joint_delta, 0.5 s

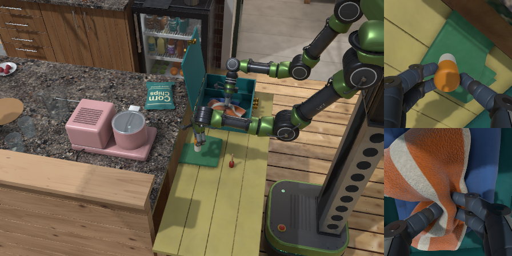R joints 8 15 70 40 -88 79, 562 -218 59, 5 0 -100, -2 -100 0, 6, tips 0 -12 144, 12 11 145, -12 11 146. L joints -1 25 68 35 -73 117, 659 147 140, 1 0 -100, 49 -87 0, 24, tips 0 21 145, 12 -21 146, -12 -19 146. Torso joints 760. Base. Camera 441 1347 1472, 14 -68 -72, -98 -20 -1

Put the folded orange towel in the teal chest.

R500519470498485513495t500525486i500481491m500480490 L500500501500500500485t500490497i500510496m500507498 B500500500
